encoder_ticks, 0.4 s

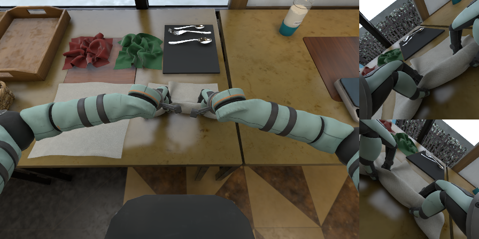R joints 50 42 -58 115 46 -88 106, 483 -72 14, 0 20 -98, 100 1 0, 13, tips 13 21 105, 18 48 106, 4 45 105. L joints 57 39 -65 110 47 -86 113, 494 39 14, 0 -23 -97, -100 -1 0, 11, tips 13 -18 105, 20 -41 105, 4 -43 104. Torso joints 193. Base. Head 0 52. Camera 162 0 542, 46 0 -89, 0 -100 0
2613,2526,1384,3353,2575,1048,3260,13,13,21,105,18,48,106,4,45,105,2701,2492,1304,3297,2582,1070,3332,11,13,-18,105,20,-41,105,4,-43,104,193,0,0,2048,2049,2634

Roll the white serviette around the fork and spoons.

2650,2530,1403,3342,2723,999,3257,0,14,36,101,17,37,102,4,42,104,2739,2501,1312,3294,2721,1040,3328,0,13,-37,100,16,-30,101,4,-42,103,193,0,0,2048,2049,2634
